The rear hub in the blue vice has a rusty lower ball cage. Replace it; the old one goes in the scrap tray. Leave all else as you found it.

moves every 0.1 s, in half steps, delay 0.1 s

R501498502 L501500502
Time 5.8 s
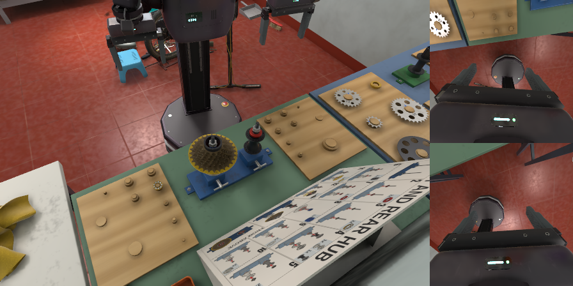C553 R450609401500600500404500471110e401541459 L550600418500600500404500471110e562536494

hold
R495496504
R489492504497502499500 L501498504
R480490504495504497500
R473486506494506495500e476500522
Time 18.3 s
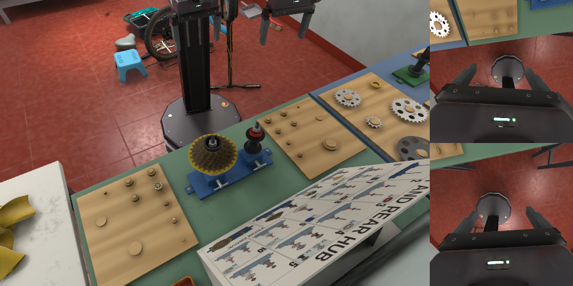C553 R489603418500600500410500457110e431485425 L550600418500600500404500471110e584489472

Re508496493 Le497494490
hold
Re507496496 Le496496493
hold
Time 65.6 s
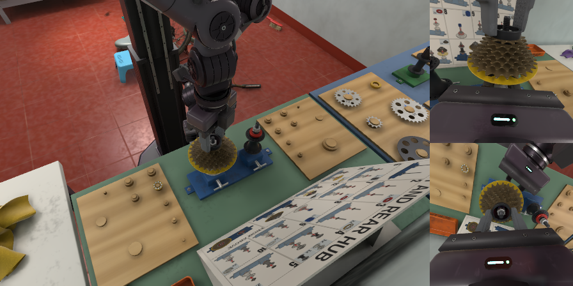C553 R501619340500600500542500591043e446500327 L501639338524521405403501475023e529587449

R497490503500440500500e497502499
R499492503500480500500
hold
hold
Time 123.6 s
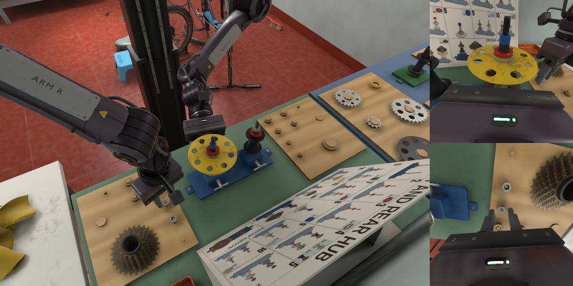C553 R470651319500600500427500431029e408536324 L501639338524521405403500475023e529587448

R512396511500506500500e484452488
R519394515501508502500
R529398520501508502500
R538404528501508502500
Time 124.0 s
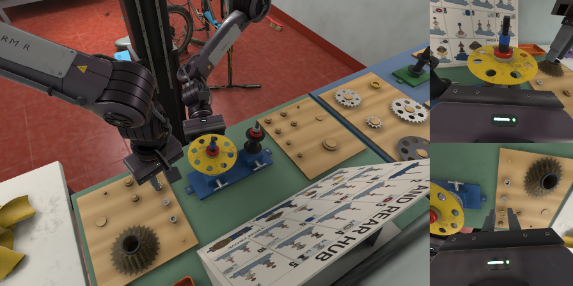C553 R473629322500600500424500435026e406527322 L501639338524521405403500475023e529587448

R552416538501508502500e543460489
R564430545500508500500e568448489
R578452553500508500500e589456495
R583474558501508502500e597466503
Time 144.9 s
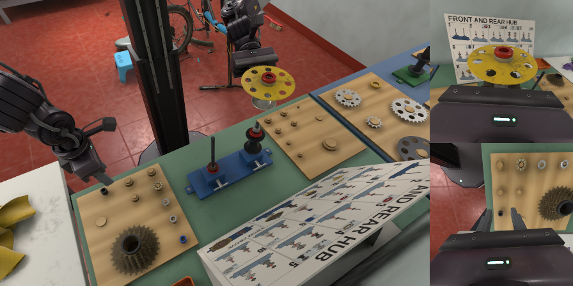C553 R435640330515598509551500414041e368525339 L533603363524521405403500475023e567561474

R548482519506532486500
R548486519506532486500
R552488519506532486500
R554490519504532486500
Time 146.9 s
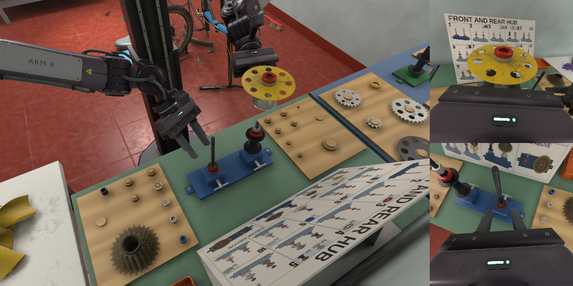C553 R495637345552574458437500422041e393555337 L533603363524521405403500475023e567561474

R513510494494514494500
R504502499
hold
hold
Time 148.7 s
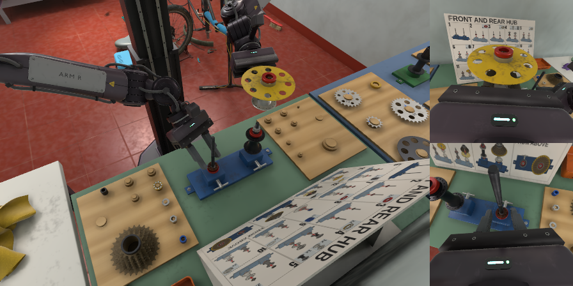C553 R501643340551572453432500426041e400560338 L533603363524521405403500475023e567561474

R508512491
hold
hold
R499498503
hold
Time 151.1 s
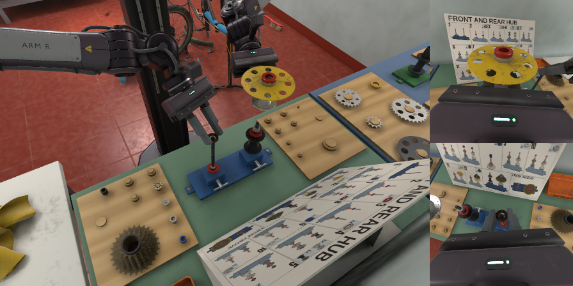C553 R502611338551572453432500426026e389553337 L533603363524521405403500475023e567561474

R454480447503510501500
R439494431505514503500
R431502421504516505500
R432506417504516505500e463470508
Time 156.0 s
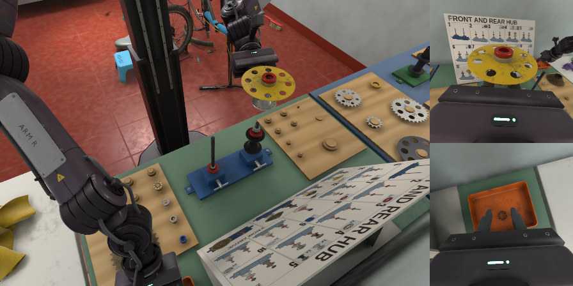C553 R477646256521582447407499463041e405558335 L533603363524521405403500475023e567562474

R485430559495484497500
R482454577495484497500e422474512
R480476590495484497500e428476516
R476494598497486497500e433480521
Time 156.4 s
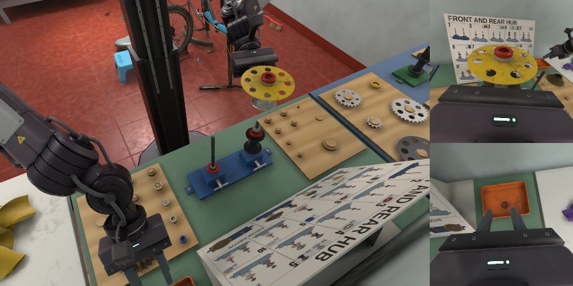C553 R474635271528580447412499452041e386552338 L533603363524521405403500475023e567561474

R475502600497488497500
R477502600497488497500
R477504600497488497500
R476506598495488497500
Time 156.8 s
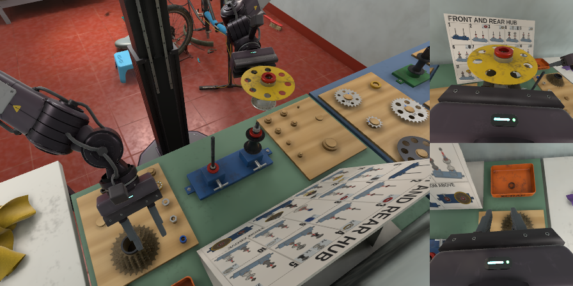C553 R468636293535578448417500445041e374548344 L533603363524521405403500475023e567562474

R476506598495486497500
R478506597497486497500
R478510597497488497500e476488518
R478516597495486497500e482496516
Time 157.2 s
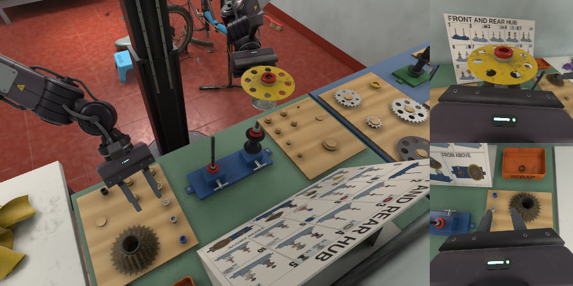C553 R463637314542576450423500437041e366545349 L533603363524521405403500475023e567561474

R477522593495486497500e487506519
R481534586496486495500
R484542570496486495500
R491544545497490497500
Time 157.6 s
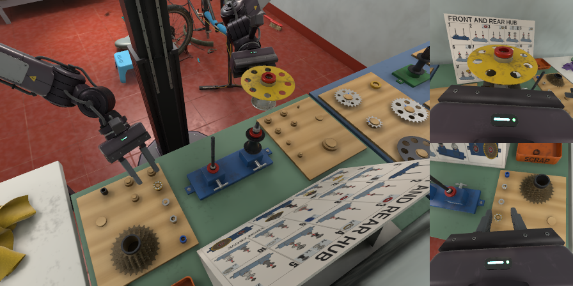C553 R459644332549573452430500429041e365547353 L533603363524521405403500475023e567561474

R496538520497492499500
R500524508
hold
hold
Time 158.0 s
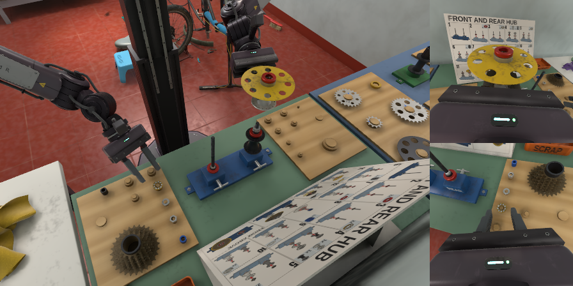C553 R459650335551572453433500426041e366551354 L533603363524521405403500475023e567561474

hold
R505508494
R512518486
R518520484
R517520486
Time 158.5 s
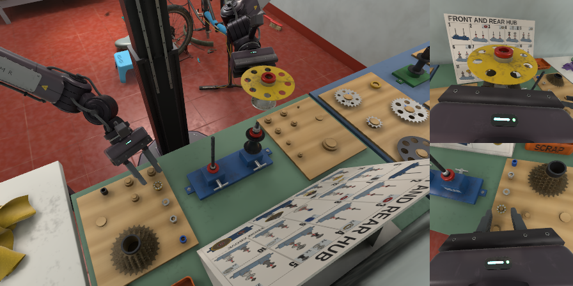C553 R461653333551572453433500426041e368553354 L533603363524521405403500475023e567561474

R513518489
R512516492
R507510496
hold
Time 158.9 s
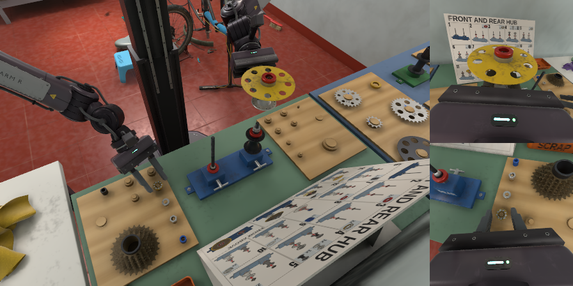C553 R464657330551572453433500426041e371556354 L533603363524521405403500475023e567561474

hold
R498498501500500500460
hold
hold
hold
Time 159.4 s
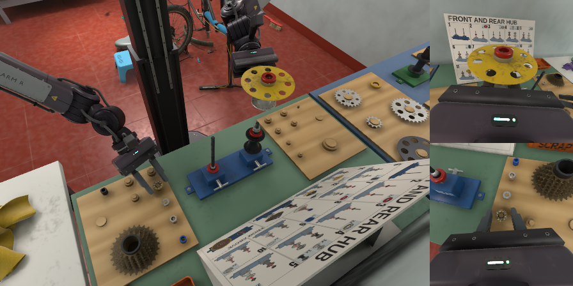C553 R464657330551572453433500426040e371556354 L533603363524521405403500475023e567561474

hold
hold
hold
hold
R501476502
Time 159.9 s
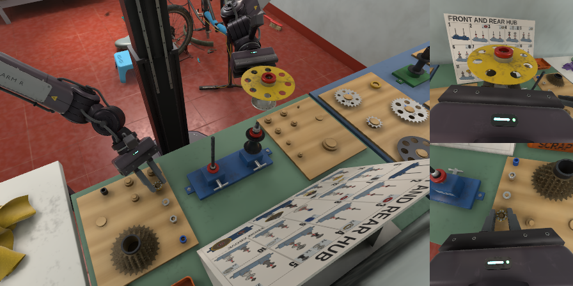C553 R464657330551572453433500426026e371556354 L533603363524521405403500475023e567561474

R501450502
R503426503e477458486
R506408505
R512400505
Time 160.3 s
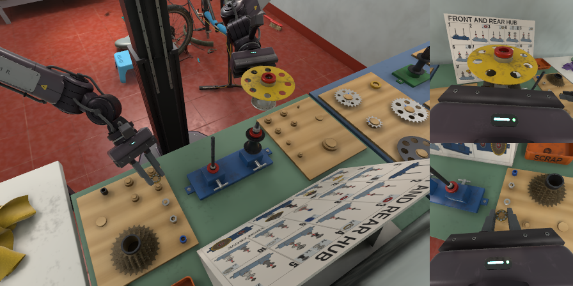C553 R464642330551572453433500426026e366548352 L533603363524521405403500475023e567562474

R518402505
R528404508
R539408511
R552416513
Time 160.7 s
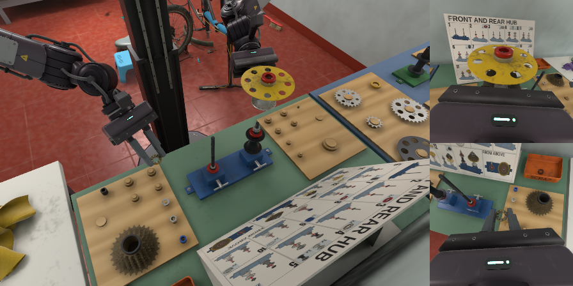C553 R470621332551572453433500426026e363540350 L533603363524521405403500475023e567562474

R566428517
R580448521e550544474
R591466522e569560474
R593486523e580568481
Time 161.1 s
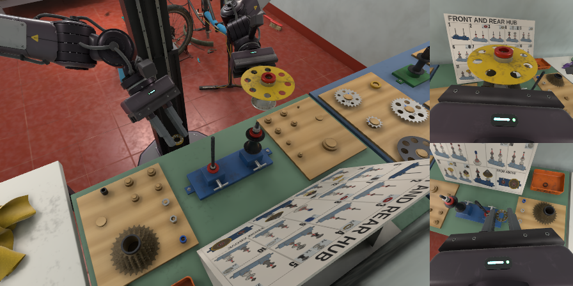C553 R487609335551572453433500426026e373549345 L533603363525521405403500475023e567562474

R585500524
R560510519
R533518513
R512512505499500498500
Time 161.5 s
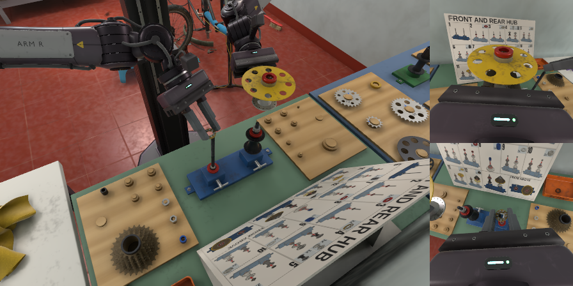C553 R502611339551572453432500426026e386559343 L533603363524521405403500475023e567561474

R501504502
hold
hold
R499504503
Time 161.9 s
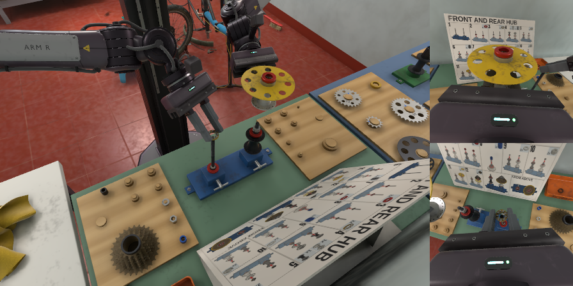C553 R502612339551572453433500426026e387559343 L533603363524521405403500475023e567561474

R499510503
R499510503
R497510503
R498506501
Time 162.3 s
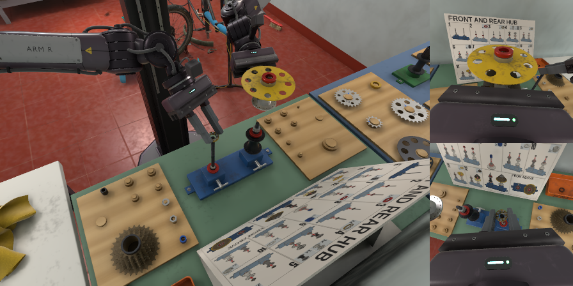C553 R502614339551572453432500426026e388559343 L533603363524521405403500475023e567561474

hold
hold
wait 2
R497516503
R497534503
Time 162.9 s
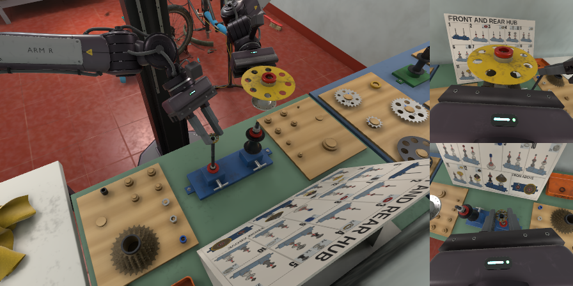C553 R502615339551572453433500426026e388559343 L533603363524521405403500475023e567561474

R498544501
R499548503
R499550503
R499550503e516510499
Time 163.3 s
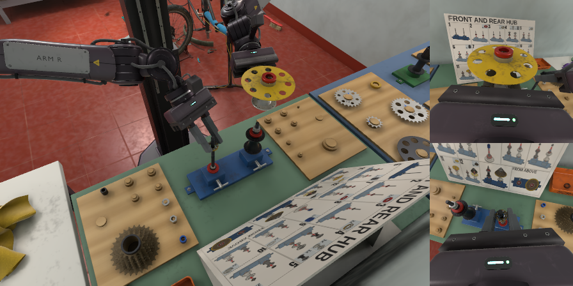C553 R502625339551572453433500426026e390561343 L533603363524521405403500475023e567561474

R499550503
R499548503
R497550503
R497546503
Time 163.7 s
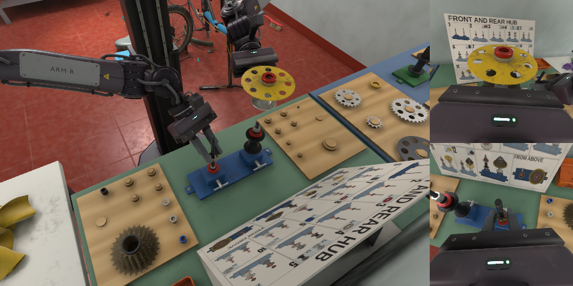C553 R502636339551572453432500426026e394564344 L533603363524521405403500475023e567562474

R497536503
R498526501
R498518501
R498512501
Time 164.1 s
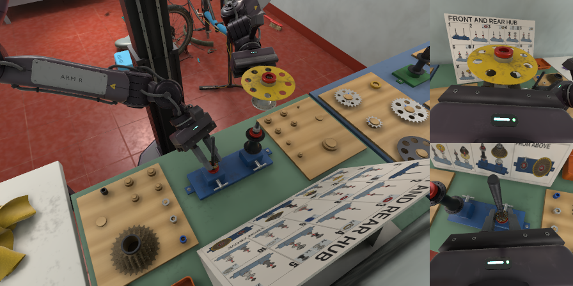C553 R502644339551572453432500426026e395566346 L533603363524521405403500475023e567562474

R499506503
hold
hold
R499500503500500500515
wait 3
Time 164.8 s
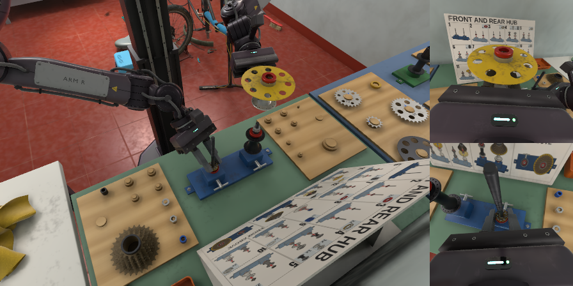C553 R502645339551572453432500426026e396567346 L533603363524521405403500475023e567562474

hold
R498498501
hold
hold
hold
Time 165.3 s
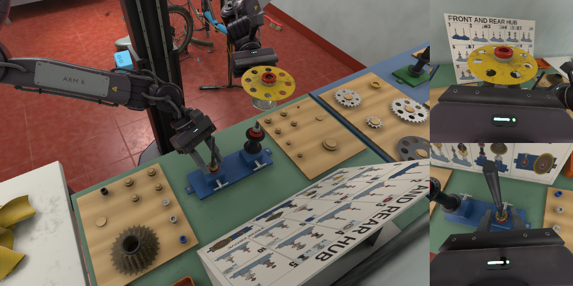C553 R502645339551572453432500426041e396567346 L533603363524521405403500475023e567562474

R487482512
R476466522e481482491
R464458526501496502500e469474489
R457458524501492504500e457468490
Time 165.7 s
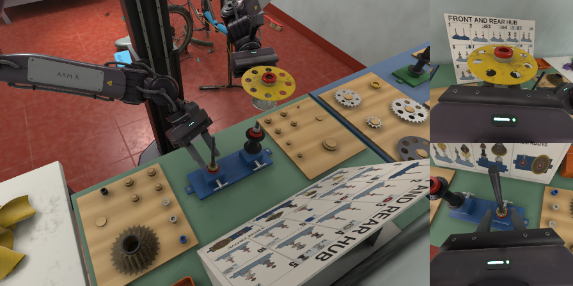C553 R498639343552572454434500425041e391563345 L533603363524521405403500475023e567561474

R448470514504482505500e440454489
R445484505507470508497e432438490
R444494497508466512500e438434490
R447500492508464512500
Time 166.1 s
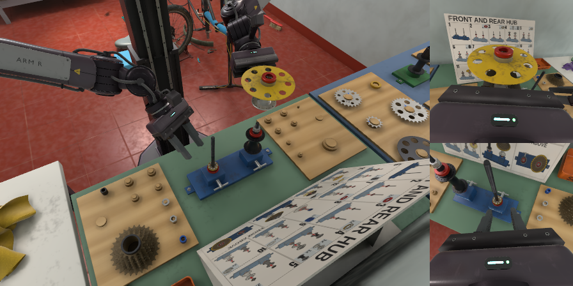C553 R486635344554577467449499414041e378551343 L533603363524521405403500475023e567561474

R449504491508464512500
R449502491507466515500 L498498501
R449502491505466515500 L482498489
R448504489505464515500 L462500472
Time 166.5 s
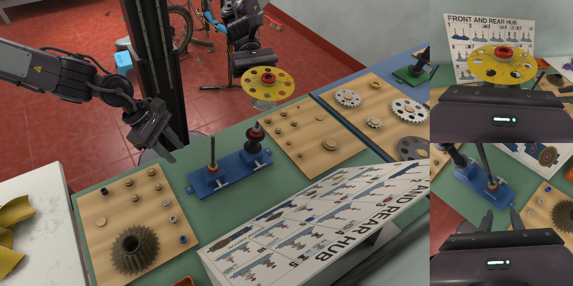C553 R475636342553584485474499404038e371541342 L532603362524521405403500475023e566563473

R448504487505464515500 L445500459
R448504487502466514497 L434500450e451556452
R448504487500466515500 L429500447e448556447
R448502489500464515500 L429502449e442550449
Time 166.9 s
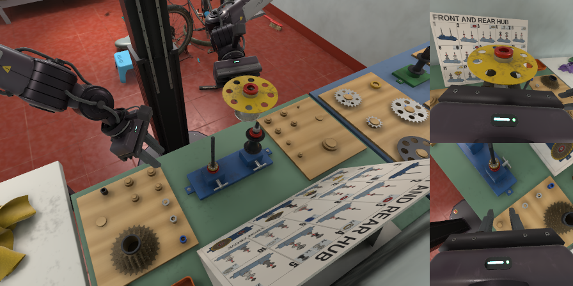C553 R463637339545589500500500400035e368535342 L518604351525521405403500475023e555575464

R448502487498466515500 L432502450e440544450
R448502489496466514500 L434500451e440536450
R450504488496466514500 L446500460e449526457
R450504486496466514496 L460500473
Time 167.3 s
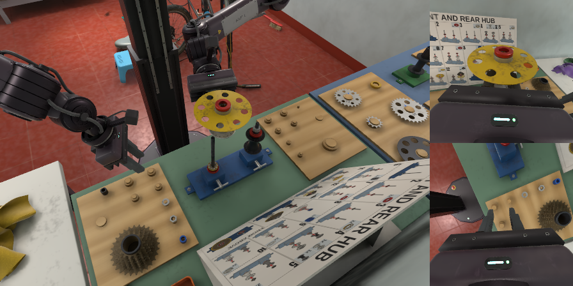C553 R452637335534594509526499404035e367531342 L504605340525521405403500475023e542583454

R452506488496464514500 L479500488
R455506489494464514500 L495498497
R455508491494466514500
R456510487492466513500
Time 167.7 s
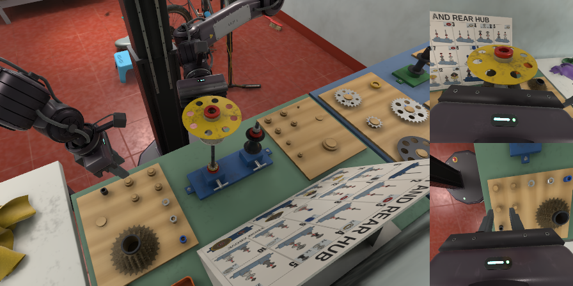C553 R441639332521597513551500414031e367530341 L501605338525521405403500475023e540584452

R456512487491466511500
R458514488491466511497
R461518489489466512500
R467522489488466510500
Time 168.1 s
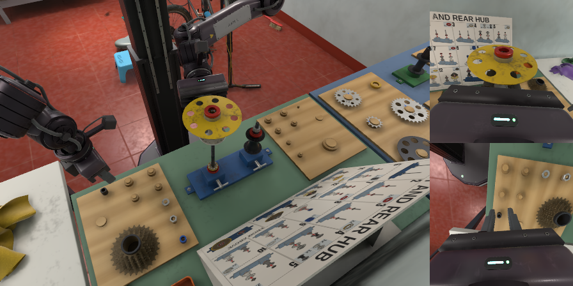C553 R432643329510599510572500431028e368530340 L501605338524521405403500475023e540584452

R472528490488466510500e512504490 L501498504
R477532493488466508500
R484534495488468508500
R491536499489474506500
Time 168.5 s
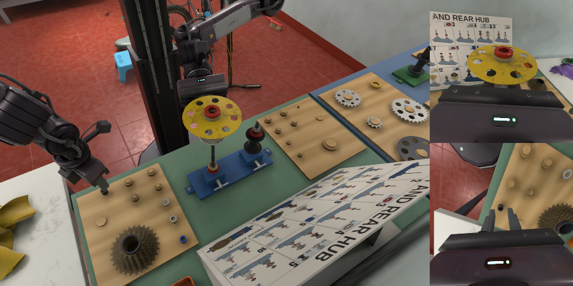C553 R427650327502600503587500451028e370532339 L501605338525521405403500475023e540584452

R498522501495486504500
hold
hold
hold
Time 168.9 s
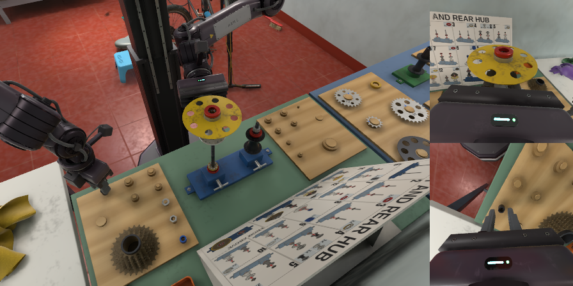C553 R426653327500600501590500457028e372533338 L501605338525521405403500475023e540584452

hold
hold
L501498504
R501498504
L502498506
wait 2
L501504502
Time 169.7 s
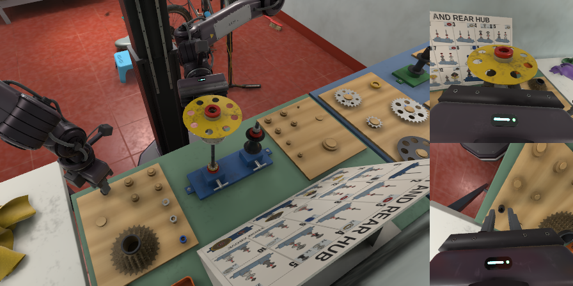C553 R426653327500600501590500457028e371533338 L501605338524521405403500475023e540584452

L501512502
L501516502
L501516504
L501514504
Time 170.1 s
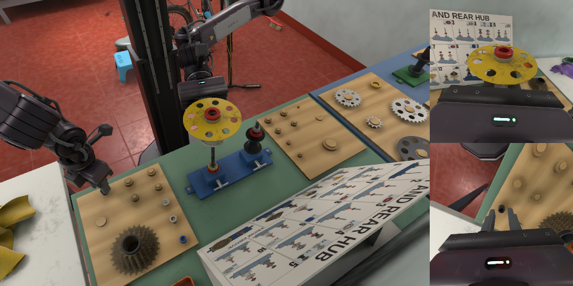C553 R426653327500600501590500457028e371533338 L501608338525521405403500475023e539584452

L501512504
L501508502
hold
hold
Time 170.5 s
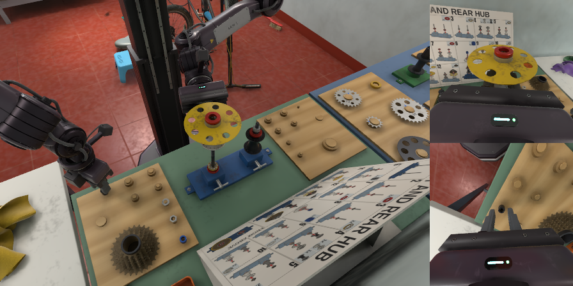C553 R426653327500600501590500457028e371533338 L501610338525521405403500475023e539585452

L501498504
L501500504
L501516504
L501534504
L501544504
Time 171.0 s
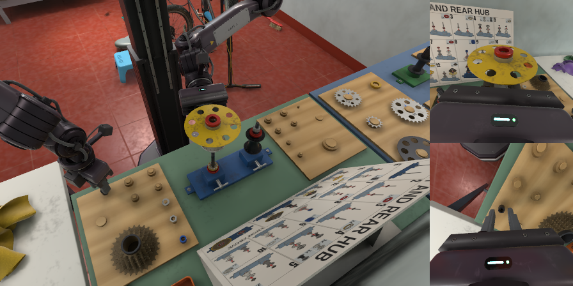C553 R426653327500600501590500457028e371533338 L502615338525521405403500475023e538585452

L501546502e489502491
L501548502e488502487
L501548502
L501548504
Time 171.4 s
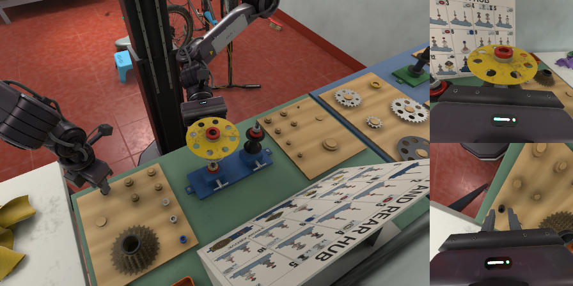C553 R426653327500600501590500457028e372533338 L502626338525521405403500475023e535585451

L499546504
L499542504
L499536503
L501526504
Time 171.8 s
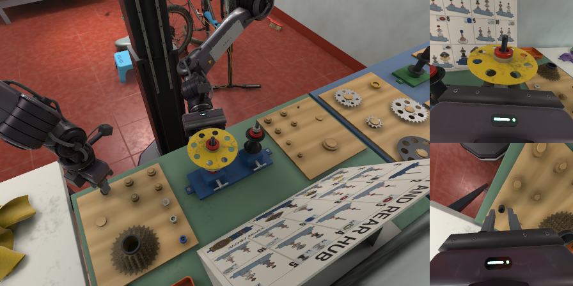C553 R426653327500600501590500457028e372533338 L501635338524521405403500475023e531587450

L501516504
L501512504
L501510502
L501506502
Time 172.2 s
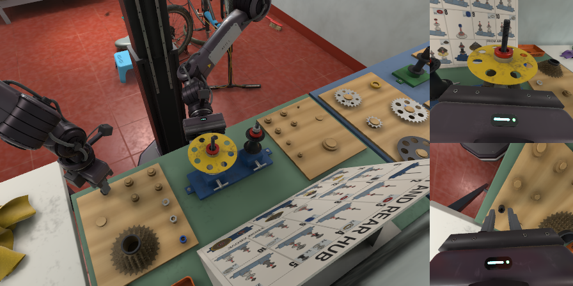C553 R426653327500600501590500457028e372533338 L501639338524521405403500475023e529587449

L501500502
hold
hold
R501508502
R501518502
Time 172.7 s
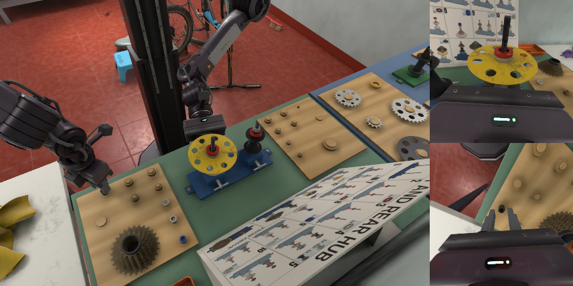C553 R426654327500600501590500457028e372534338 L501639338524521405403500475023e529587449

R501520504
R501518504
hold
R501502502
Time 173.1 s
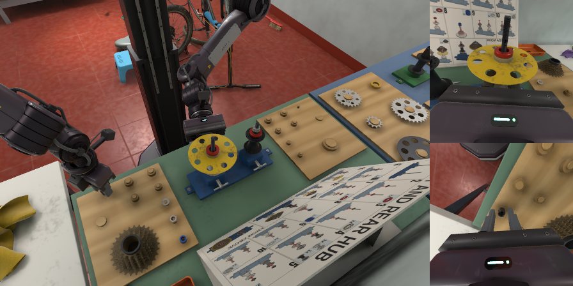C553 R426658327500600501590501457028e373536338 L501639338524521405403500475023e529587449

hold
R501498502497500499472
hold
R501498504500500500500
hold
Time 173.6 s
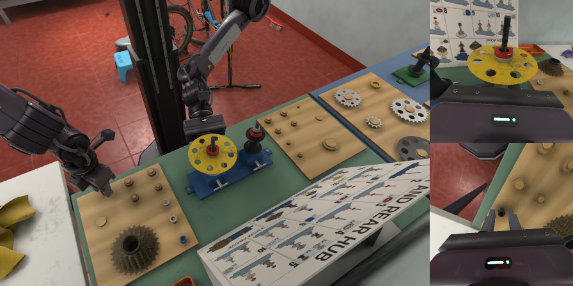C553 R426658327500600500590500457028e373536338 L501639338524521405403500475023e529587449

hold
hold
hold
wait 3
R501474502500488500500
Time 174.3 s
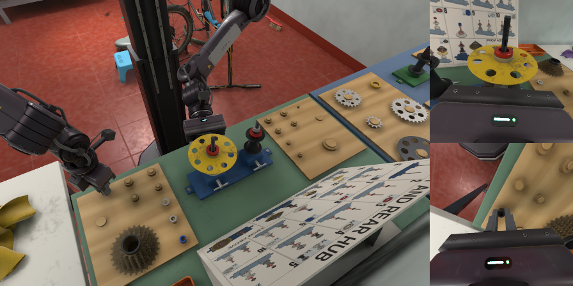C553 R426658327500600500590500457014e373536338 L501639338524521405403500475023e529587449

R503450501500476500500
R505436503500470500500
R508430506500466500500
R512430505500464500500
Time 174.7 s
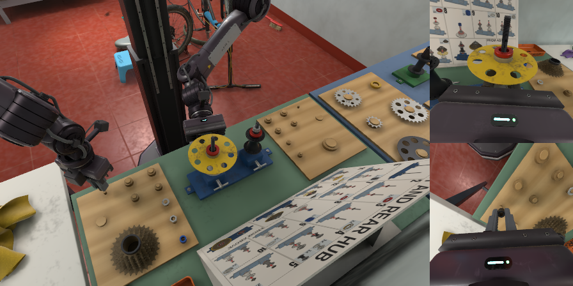C553 R427647327501600500597500474014e369530339 L501639338524521405403500475023e529587449

R516434505501462502500
R523440505501462502500
R527444506500464500500
R530448507500464500500
